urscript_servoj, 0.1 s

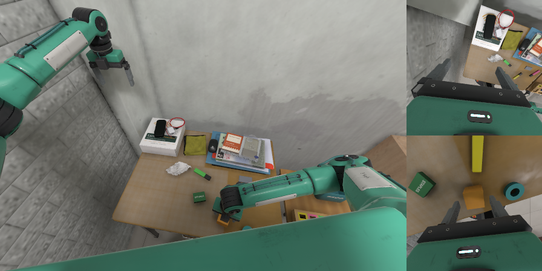R joints 44 39 -102 117 37 -74 120, 309 -133 72, 0 1 -100, -50 -86 -1, 72. L joints 87 26 -75 56 79 -100 18, 773 247 474, 1 1 -100, -20 -98 -1, 110. Torso joints 812. Base. Head -8 50. Camera 132 -11 858, 63 -9 -77, -15 -99 0
servoj([0.7639, 0.6826, -1.7762, 2.0409, 0.6470, -1.2892, 2.0929]) # right
rq_move(88) # right
servoj([1.5258, 0.4507, -1.3036, 0.9845, 1.3844, -1.7495, 0.3062]) # left
rq_move(0) # left
set_torso([0.812])
set_base([0.000, 0.000, 0.0000])
set_head([-0.1456, 0.8797])

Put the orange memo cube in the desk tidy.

servoj([0.7403, 0.6712, -1.7792, 1.9961, 0.6267, -1.2584, 2.0828]) # right
